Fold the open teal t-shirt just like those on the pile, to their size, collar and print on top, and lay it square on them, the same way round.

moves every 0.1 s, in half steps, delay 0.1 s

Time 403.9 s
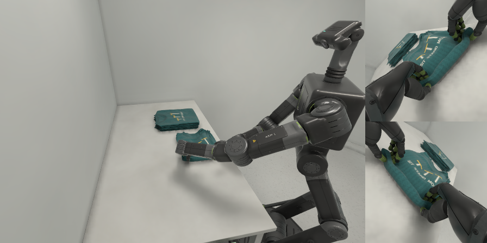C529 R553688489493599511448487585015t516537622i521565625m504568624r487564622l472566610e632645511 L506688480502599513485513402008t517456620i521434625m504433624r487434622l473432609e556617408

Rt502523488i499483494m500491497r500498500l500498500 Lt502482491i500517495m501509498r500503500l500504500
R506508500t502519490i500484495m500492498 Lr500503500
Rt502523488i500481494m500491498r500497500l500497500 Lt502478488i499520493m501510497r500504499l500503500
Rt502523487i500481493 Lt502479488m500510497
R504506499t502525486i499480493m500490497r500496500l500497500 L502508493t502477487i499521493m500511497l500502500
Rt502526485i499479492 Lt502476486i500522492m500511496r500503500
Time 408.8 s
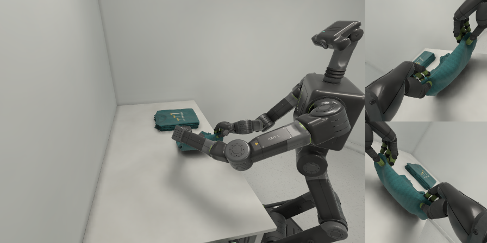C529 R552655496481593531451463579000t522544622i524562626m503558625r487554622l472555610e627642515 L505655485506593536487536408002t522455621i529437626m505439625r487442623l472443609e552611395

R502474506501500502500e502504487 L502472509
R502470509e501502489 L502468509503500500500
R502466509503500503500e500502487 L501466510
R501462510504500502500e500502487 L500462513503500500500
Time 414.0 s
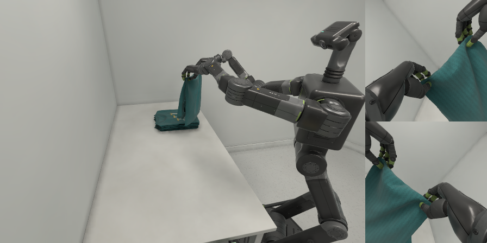C529 R525583593450586504414449507000t525545622i524562626m503556624r487553622l473555610e622601560 L506583549464586535562551440002t520455621i530437626m505438626r487442623l472443609e556564440

hold
hold
hold
R502496496500498500500 L502498496
R500496494 L502498493
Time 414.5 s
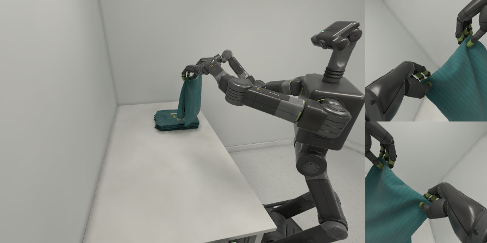C529 R525583593450586504414449507000t525545622i524562626m503556624r487553622l473555610e622602560 L506583549464586535562550440002t520455621i530437626m505438626r487442623l472443609e556564440

L501498492
hold
hold
hold
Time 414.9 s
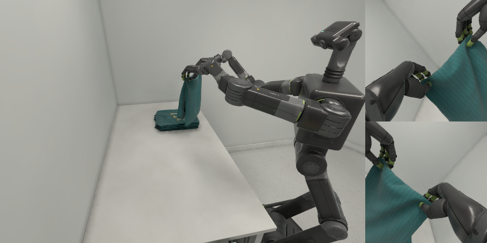C529 R525583592450586504414449506000t525545622i524562626m503556624r487553622l473555610e622601560 L505583548464586535562551440002t520455621i530437626m505438626r487442623l472443609e556564439

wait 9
B501497502
B503491506
B505484511
B507478515
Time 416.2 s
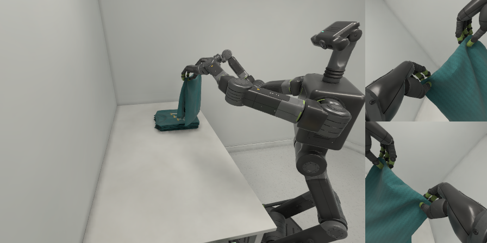C529 R524582592450586504414449505000t525545622i524562626m503556624r487553622l473555610e622601561 L505583548463586535562551440002t520455621i530437626m505438626r487442623l472443609e556564440

B509473518
R503498500 B511467521
B513463525
B515458529
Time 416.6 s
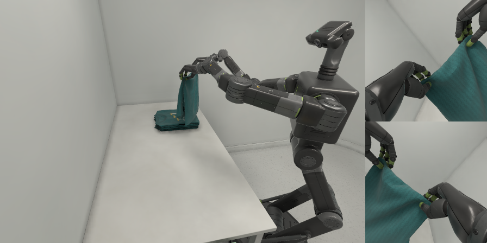C529 R518583598449586501414449501000t525545622i524562626m503556624r487553622l473555610e617601571 L501583553462586533565550443002t519455621i530438626m505438626r487442623l472443609e558564447

B517453532
B518450533
B519447535
B520444538
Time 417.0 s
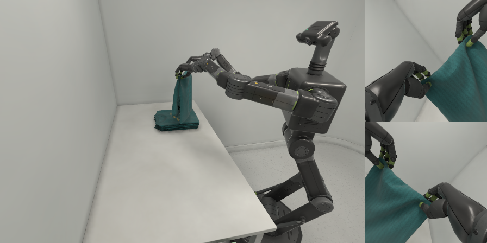C529 R506583605450586496414449493000t525545622i524562626m503555624r487553622l473555610e607601588 L493583559459586529570551450002t519455621i530438626m505438626r487442623l472443609e559564459

Ll500501500 B521442540
B521441540
B522440540
B522438541
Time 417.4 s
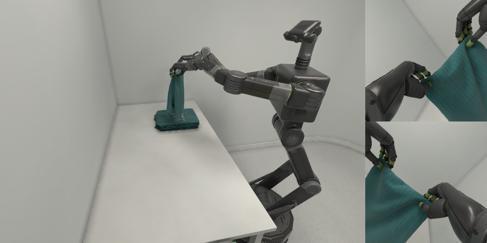C529 R490583614450586490415450483000t525545622i524562626m503555624r487553622l473555610e592601608 L483583567456586524575550458002t519455621i530438626m505438626r487442623l472444609e560564475

B522440541
B522441541
B521442539
B520444537
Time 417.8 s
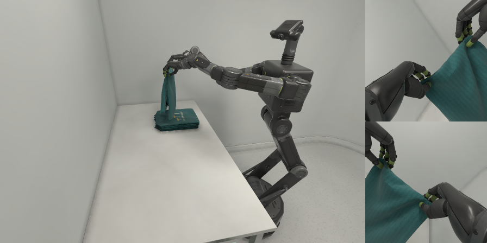C529 R472583621452586484418449473000t525545621i524562626m503555624r487553622l473555610e574601628 L471583573453586518580550467002t518455621i530438626m505438626r487442623l472444609e559564491

B518448535
Ri496474489 B517451534
B516454532
B515458528
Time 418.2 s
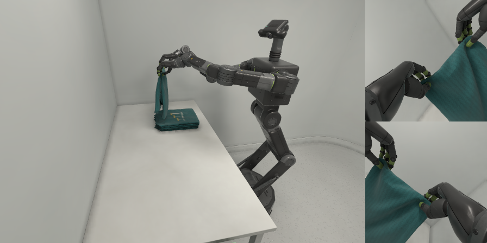C529 R456583625454586479422449464000t525545621i522562626m503554623r487553622l473555610e557601643 L460583577451586513583551477002t518455621i530438626m505438626r487442623l472444609e556564505

Rt498530482 B513462525
B511468521
B509474518
Ri504473489 B507480514
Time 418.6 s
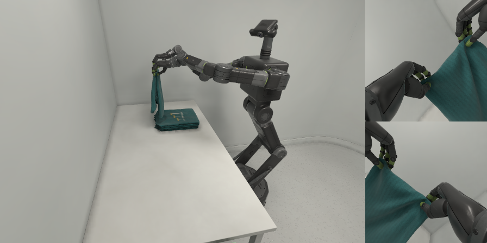C529 R443583627456586475425449458000t523547621i516562626m503554623r487553622l473555610e541601654 L451583580450586509585550483002t517455621i530438626m505438626r487442623l472444609e553564516

B505485510
B503491506
hold
hold
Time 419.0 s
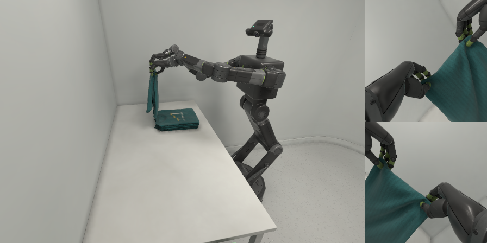C529 R439583627457586474426449456000t524547621i517562626m503554623r487553622l473555610e537601656 L448583580450586508585550486002t517455621i530438626m505438626r487442623l472444609e552564518

hold
hold
hold
hold
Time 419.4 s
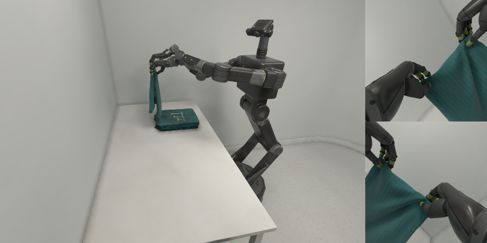C529 R440583626456586474426449456000t524547621i517562626m503554623r487553622l473555610e537601656 L448583579450586508585551486002t517455621i530438626m505438626r487442623l472444609e552564519

hold
R505496496
hold
hold
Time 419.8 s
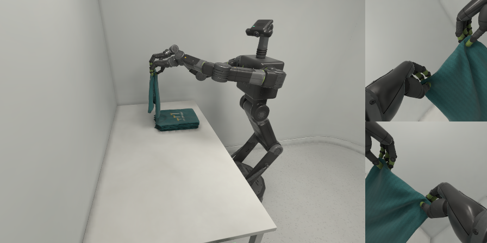C529 R439583627456586474426449456000t524547621i517562626m503554623r487553622l473555610e537601656 L448583580450586508585550486003t517455621i530438626m505438626r487442623l472444609e552564519

hold
hold
hold
hold
